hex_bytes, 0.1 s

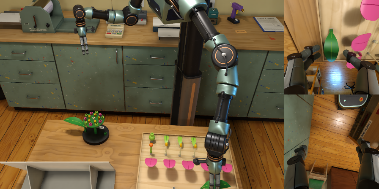R -374 867 1587, 0 100 0, 28 0 -96, 126, tips 0 -75 146, 12 74 147, -12 74 147. L 304 998 684, 13 99 0, 13 -2 99, 59, tips 0 39 146, 12 -37 147, -12 -37 147. Base. Camera 1111, 0 62 78, 100 0 0

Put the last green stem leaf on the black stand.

8008008008008008000008008008008008008008008008007F27FC80580080080086D800800800800800800800800800800800800
